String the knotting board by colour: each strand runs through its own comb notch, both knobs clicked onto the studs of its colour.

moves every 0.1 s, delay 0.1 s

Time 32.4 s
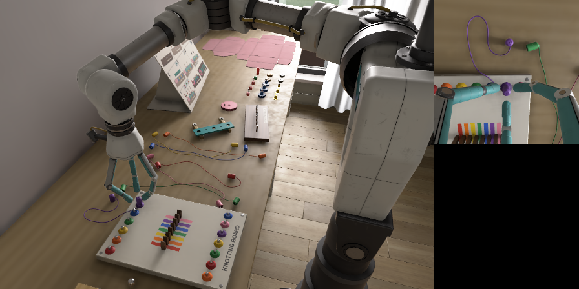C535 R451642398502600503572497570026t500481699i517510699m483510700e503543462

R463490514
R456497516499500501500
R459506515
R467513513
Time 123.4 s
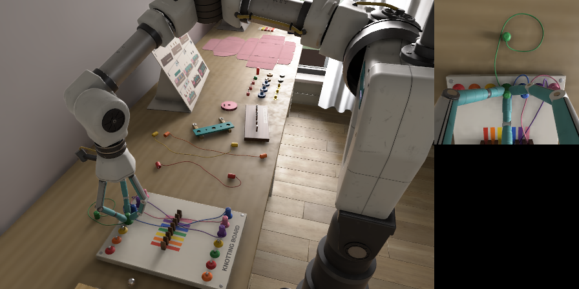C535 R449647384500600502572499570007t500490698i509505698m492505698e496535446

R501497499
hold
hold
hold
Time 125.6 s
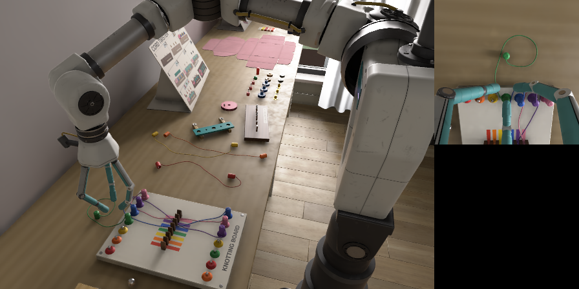C535 R439639386501600501572499570026t500481700i517509700m483510700e496533446

R464514511500500501500e492521487
R477517507
R487516503499500501500
R495510501
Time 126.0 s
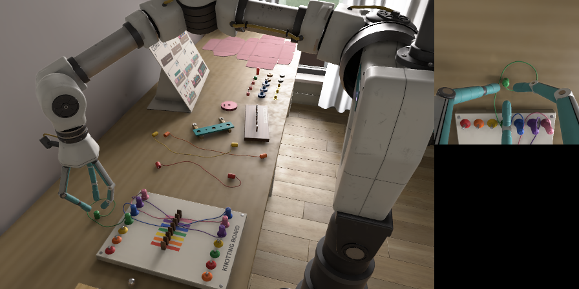C535 R427644390501600501571499570026t500481700i517509700m483510700e493539442

hold
R500501499500500501500
hold
hold
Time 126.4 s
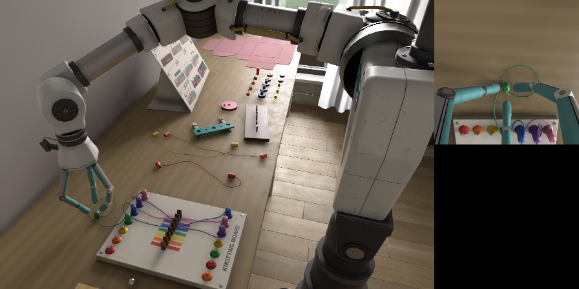C535 R426646390500600500571500570026t500481700i517509700m483510700e493542441

hold
R501505499
R501510498t500501500i499500500m501499500
R501513498t500506498i493496498m507496498
R501513498t500502500i498499500m502499500
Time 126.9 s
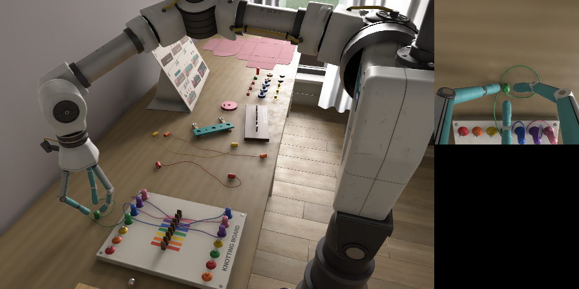C535 R427647390500600500572500570026t500481700i517509700m483510700e493542441

R501510498
R501507499
hold
hold
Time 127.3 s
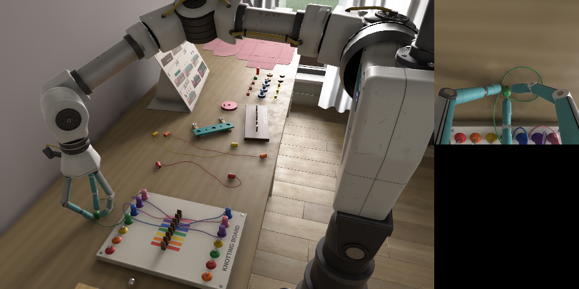C535 R427651390500600500572500570021t500483700i514508700m486508700e492545441

hold
Rt500506500i495497500m505497500
hold
Rt500506500i495497500m505497500
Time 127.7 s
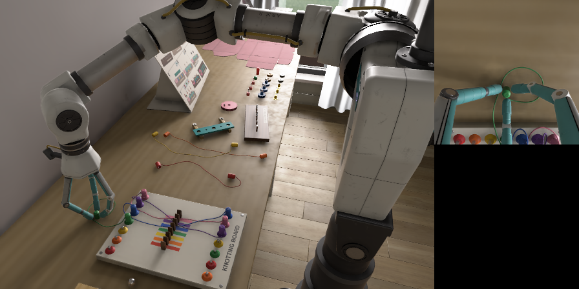C535 R426651390500600500571500570015t500486700i512507700m488507700e492545441

Rt500506498i494496498m507496498
Rt500512496i485492494m515491494
Rt500515494i481489492m519489492
Rt500512495i484491493m516491493
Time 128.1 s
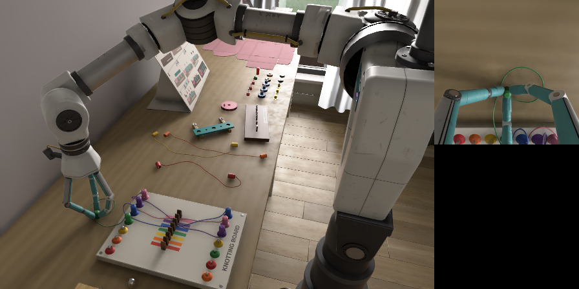C535 R427651390500600500571500570009t500490699i510506700m491506700e492545441

R500497499t500511496i486492494m514492494
R501494498t500510497i487492495
R502488498t500512496i484490493m516490493
R507480497
